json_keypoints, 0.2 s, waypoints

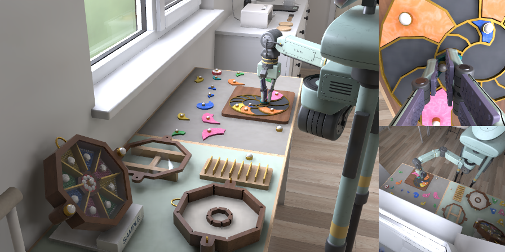R 568 -437 56, 0 0 -100, 100 9 0, 9. Base. Camera -42 1127 756, 48 -75 -45, -84 -54 0
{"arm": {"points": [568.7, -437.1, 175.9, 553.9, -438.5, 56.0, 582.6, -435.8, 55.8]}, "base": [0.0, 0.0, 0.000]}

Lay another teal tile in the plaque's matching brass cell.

{"arm": {"points": [568.6, -437.1, 168.5, 558.3, -438.2, 48.6, 578.2, -436.4, 48.5]}, "base": [-0.1, -0.2, 0.000]}
